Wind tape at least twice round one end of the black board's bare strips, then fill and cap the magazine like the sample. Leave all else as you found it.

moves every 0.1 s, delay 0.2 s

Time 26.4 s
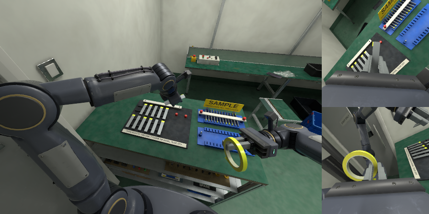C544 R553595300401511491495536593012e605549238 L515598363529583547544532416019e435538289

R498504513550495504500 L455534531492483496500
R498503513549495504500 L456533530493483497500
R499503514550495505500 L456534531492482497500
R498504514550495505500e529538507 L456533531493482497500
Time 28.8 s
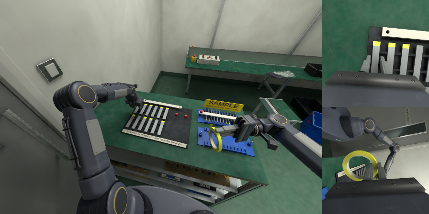C544 R552600315401510491489401510012e634594246 L456653405509594533596500474027e431560320

L534493456
L537498451
L538500449
L537499450
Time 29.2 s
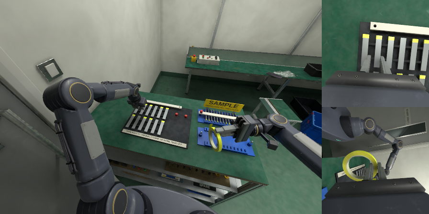C544 R552600315401510491489401510012e634594246 L465647395509594533596500474027e434552313

L535499454
L532499458
L524500468
L515500479
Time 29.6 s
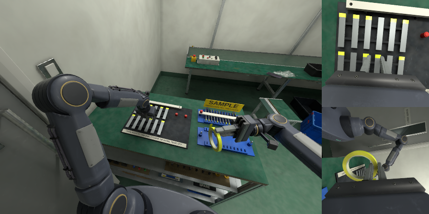C544 R552600315401510491489401510012e634594246 L479647377509594533596500474027e440544304

L508500488
L504499493500501500500
hold
L500499498
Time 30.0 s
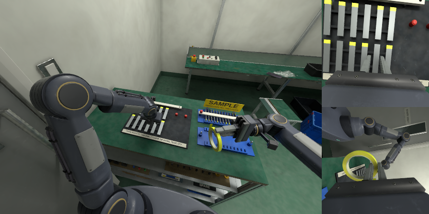C544 R552600315401510491489401510012e633594246 L488647365509594533597500474027e443541300

hold
L500500499
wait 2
L499499499
hold
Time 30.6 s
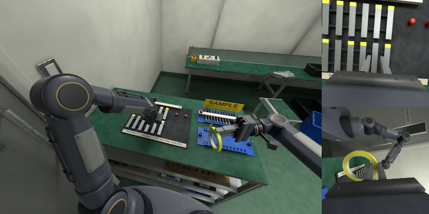C544 R552600315401510491489401510012e634594246 L489647364509594533596501473027e444541300

hold
R498499499
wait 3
L498508500
L498516500500499499500
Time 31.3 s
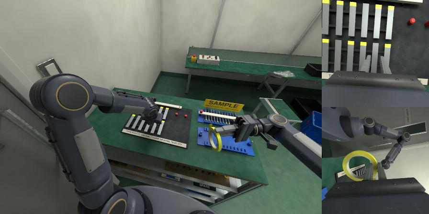C544 R552600315401510491489401510012e634594246 L489647364509594533596501473027e444541300

L498519499
L498515499500500500473
L499508499
hold
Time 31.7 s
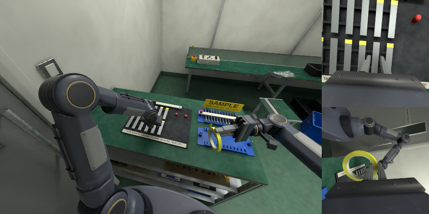C544 R552600315401510491489401510012e634594246 L488652364509594533597500474027e445542303

hold
hold
hold
R498499500501500500500 L499497499
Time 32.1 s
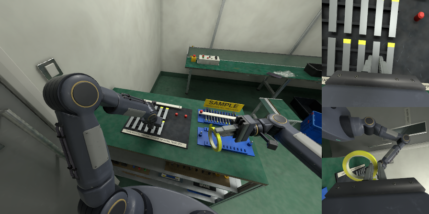C544 R552600315401510491489401510012e634594246 L488655364509594533596500473019e447543304

R491499506504500500500e500506511 L499488499
R481498514507499500500e500513523 L500475498499502499500
R468497524510499501500e498522539 L503460492494510498500
R460496530513499501500e494527549 L505450484489520497500
R456497529513499501500e490525550 L509447476484530494500
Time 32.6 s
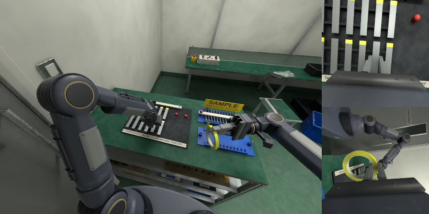C544 R548599318401510491489401505012e633596250 L488650364510594532596500472019e444542301

R456498524511499501500e487520545 L512449470482537491500
R458500515508500501500e486521539 L514448467481541486500
R459501507505500500500e486524534 L514445464481543482500
R467501501e489522524 L513445465484541478500
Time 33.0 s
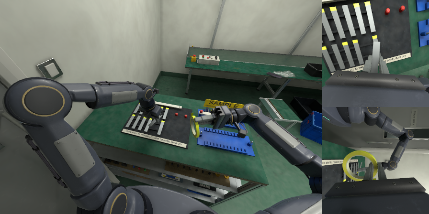C544 R532599330401510490491401488012e630606270 L492630355524597507579485441019e433541295

R477501499501501500500e492518517 L512449468486537477500
R486501498e495513510 L509459475489529480500
R492500498e496510507 L506471482493520485500
R495500498e497509505 L504483489496511491500e497506508
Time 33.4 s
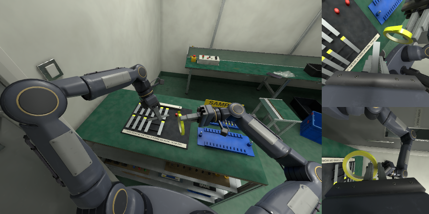C544 R518600332401511490491402483012e626615280 L497609342542585468528454416019e429544297

Re498509503 L502489493497506495500
L501495496498503497500
R500500499 L500499498
hold
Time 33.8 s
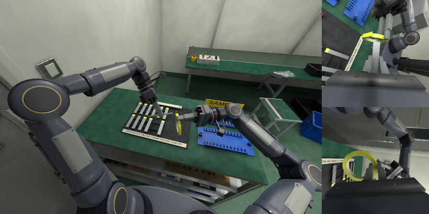C544 R516600331401511491491402483012e624618282 L499600337546575453504445417019e428546300

hold
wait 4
R490499498e495507507 L500498498
R481499496e491511513 L500498498500501500500e501502501
R481498495
